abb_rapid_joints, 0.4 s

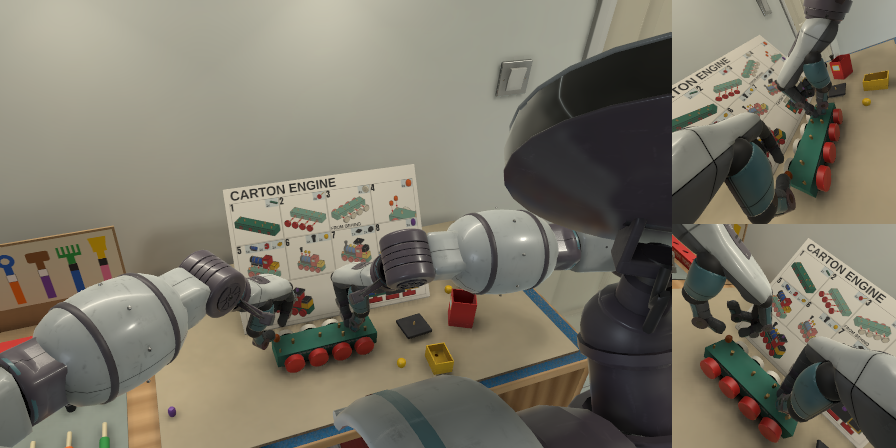R joints 97 34 -83 121 37 -82 72, 646 31 67, 0 0 -100, 97 24 0, 0, tips 21 50 153, 26 64 155, 9 56 80. L joints 103 65 -89 118 70 -41 14, 661 183 70, 4 -6 -100, -71 70 -7, 9, tips 24 -38 133, 26 -79 135, 9 -54 93. Torso joints 418. Base. Camera -66 326 822, 78 -28 -56, -33 -94 2
T_ROB_R: MoveAbsJ [97.3,34.5,-83.4,120.7,37.0,-82.0,72.2], vmax, fine, tool0;
T_ROB_R: g_MoveTo 0.0;
T_ROB_R: Set_thumb [20.8,49.5,153.0];
T_ROB_R: Set_index [25.6,64.3,155.0];
T_ROB_R: Set_middle [8.8,56.1,79.5];
T_ROB_L: MoveAbsJ [102.8,64.6,-88.7,118.2,69.6,-41.2,14.0], vmax, fine, tool0;
T_ROB_L: g_MoveTo 8.7;
T_ROB_L: Set_thumb [23.8,-37.6,133.1];
T_ROB_L: Set_index [26.1,-79.1,135.0];
T_ROB_L: Set_middle [8.8,-54.2,92.8];
Set_torso [418.2];
Set_base [0.0,0.0,0.0];

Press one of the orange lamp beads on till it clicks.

T_ROB_R: MoveAbsJ [97.2,34.4,-83.5,120.6,37.1,-82.0,72.1], vmax, fine, tool0;
T_ROB_R: Set_thumb [22.6,58.2,150.7];
T_ROB_R: Set_index [27.0,55.1,152.0];
T_ROB_R: Set_middle [8.8,56.1,78.4];
T_ROB_L: MoveAbsJ [102.8,64.5,-88.8,118.2,69.6,-41.2,14.0], vmax, fine, tool0;
T_ROB_L: g_MoveTo 2.8;
T_ROB_L: Set_thumb [23.8,-41.6,133.1];
T_ROB_L: Set_index [26.0,-74.1,135.0];
T_ROB_L: Set_middle [8.8,-54.3,93.0];
